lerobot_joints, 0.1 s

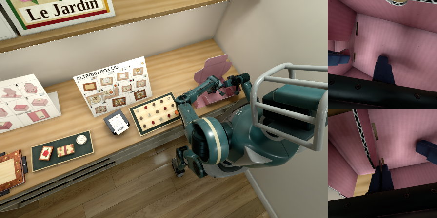R joints 8 14 -8 102 15 -86 3, 474 -240 38, 37 6 -93, -14 99 0, 3. L joints 52 -3 -81 62 61 -57 70, 443 -153 16, 6 -43 -90, -13 89 -43, 0. Torso joints 474. Base. Camera -33 469 1063, 36 -18 -91, -25 -96 9
{"right_j1.pos": 8.5, "right_j2.pos": 14.5, "right_j3.pos": -8.1, "right_j4.pos": 102.2, "right_j5.pos": 15.4, "right_j6.pos": -86.4, "right_j7.pos": 3.1, "right_grip.pos": 3, "left_j1.pos": 52.0, "left_j2.pos": -2.6, "left_j3.pos": -81.4, "left_j4.pos": 62.1, "left_j5.pos": 60.9, "left_j6.pos": -56.9, "left_j7.pos": 69.6, "left_grip.pos": 0, "t1.pos": 474.1, "forward.pos": 0.0, "left.pos": 0.0, "turn_left.pos": 0.0}

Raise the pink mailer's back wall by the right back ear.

{"right_j1.pos": 9.2, "right_j2.pos": 14.2, "right_j3.pos": -8.5, "right_j4.pos": 99.3, "right_j5.pos": 15.8, "right_j6.pos": -86.2, "right_j7.pos": 2.6, "right_grip.pos": 0, "left_j1.pos": 51.9, "left_j2.pos": -3.2, "left_j3.pos": -81.5, "left_j4.pos": 59.7, "left_j5.pos": 60.7, "left_j6.pos": -56.4, "left_j7.pos": 68.7, "left_grip.pos": 0, "t1.pos": 472.7, "forward.pos": 0.1, "left.pos": 0.0, "turn_left.pos": 0.0}
